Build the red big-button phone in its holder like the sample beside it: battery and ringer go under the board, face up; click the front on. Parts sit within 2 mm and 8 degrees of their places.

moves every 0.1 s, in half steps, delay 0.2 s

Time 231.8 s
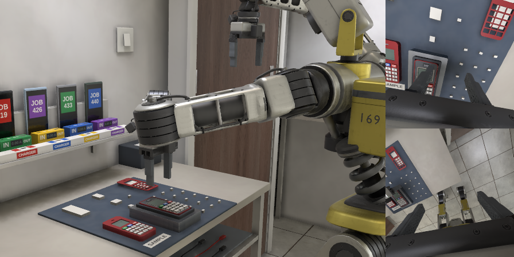C512 R542520595500600500573500568110e611478612 L477596539501600500556500583065e483541464

L447520605
L447526600e507506612
L456534584e513502597
L464536564
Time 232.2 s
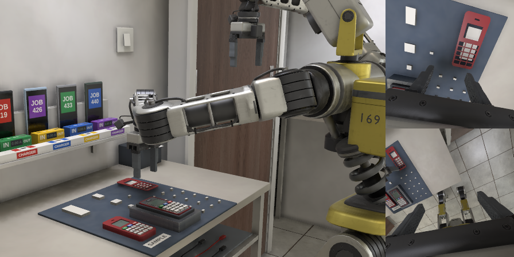C512 R542520595500600500573500568110e611478612 L466599562501600500555500583065e481545488

L478538539
L488534520
L494522506
L496508502
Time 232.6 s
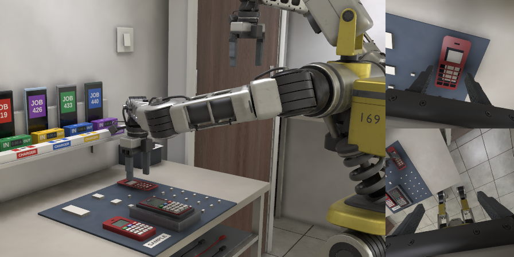C512 R542520595500600500573500569110e611478612 L460606574500600500555500583065e484546506

hold
hold
L500506500
L500512500
L500516500
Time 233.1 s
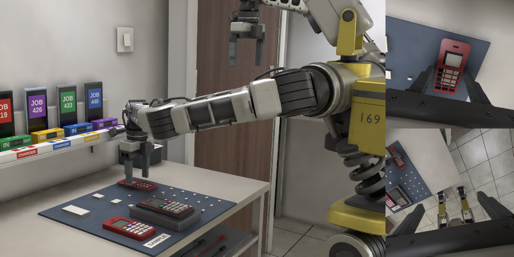C512 R542520595500600500573500569110e611478612 L459608574500600500555500583065e485548507

L500514500
L500510500
hold
L500502500
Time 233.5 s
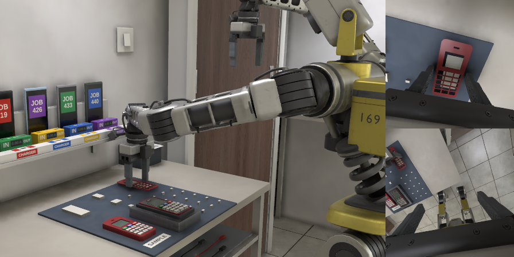C512 R542520595500600500573500568110e611478612 L459611574500600500555500583065e486549507

L500502500500500500490
hold
hold
hold
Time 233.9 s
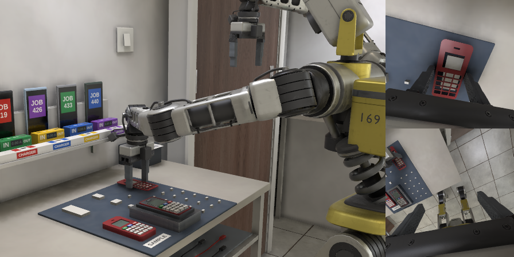C512 R542520595500600500573500568110e611478612 L459612574500600500555500583057e486549508

L501498502
L501494502
L502484499
L505472488
L510462477
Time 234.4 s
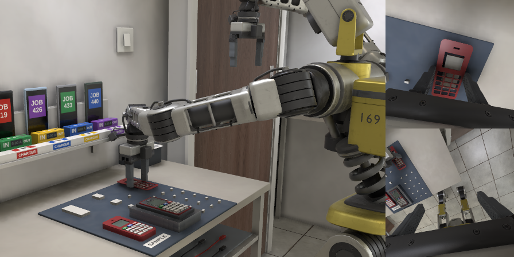C512 R542520595500600500573500568110e611478612 L459611575500600500555500583058e486549508

L518460452
L530462428
L539470403
L548478389e492482378
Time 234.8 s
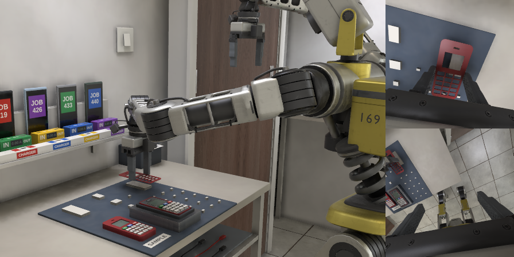C512 R542520595500600500573500569110e611478612 L462603567500600500555500583058e483547500

L550486381499502498500
L552492380
L550498381
L548506386
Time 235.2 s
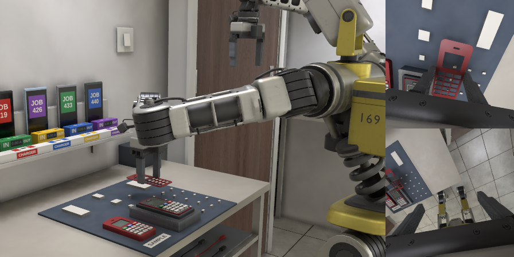C512 R542520595500600500573500569110e611478612 L472598544499600501556500583058e481544475

L542510403
L532514424
L522516448
L513518468499500498500
